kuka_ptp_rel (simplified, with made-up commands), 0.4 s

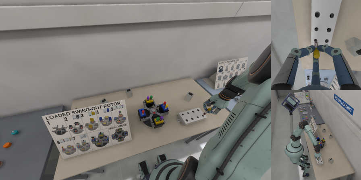R joints 59 23 108 11 45 -39, 232 -401 122, 1 -1 -100, 89 -45 1, 8, tips 0 -10 146, 11 7 146, -11 6 146. Torso joints 255. Base. Camera 51 188 683, 66 -18 -73, -27 -96 0

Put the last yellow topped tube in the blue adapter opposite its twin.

PTP_REL {A1 -4.91, A2 -10.98, A3 3.75, A4 -1.76, A5 6.43, A6 12.50}
GRIP(0.0)
